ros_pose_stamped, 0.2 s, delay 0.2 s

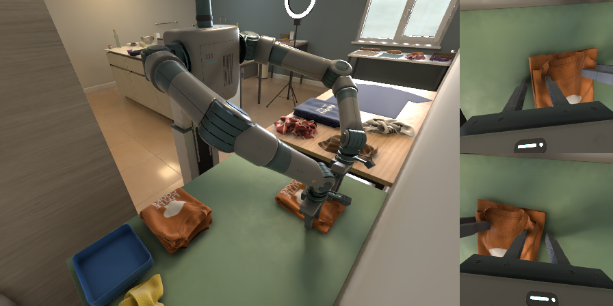R 654 -58 19, 0 21 -98, 1 -98 -21, 50. L 654 116 21, 1 -21 -98, 0 -98 21, 50. Base. Camera 806 -623 699, -59 57 -57, 71 70 -4
right_pose: {position: {x: 0.6542, y: -0.0576, z: 0.0192}, orientation: {x: -0.995, y: -0.004, z: -0.001, w: 0.104}}
right_gripper: {position: 0.0500}
left_pose: {position: {x: 0.6539, y: 0.1162, z: 0.0206}, orientation: {x: 0.995, y: 0.002, z: 0.003, w: 0.104}}
left_gripper: {position: 0.0503}
base: {forward: 0.0000, left: 0.0000, turn_left: 0.000}

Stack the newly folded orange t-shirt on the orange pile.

right_pose: {position: {x: 0.6545, y: -0.0560, z: 0.0165}, orientation: {x: -0.995, y: -0.004, z: 0.000, w: 0.102}}
right_gripper: {position: 0.0410}
left_pose: {position: {x: 0.6543, y: 0.1148, z: 0.0174}, orientation: {x: 0.995, y: 0.002, z: 0.002, w: 0.103}}
left_gripper: {position: 0.0413}
base: {forward: 0.0002, left: 0.0000, turn_left: 0.000}
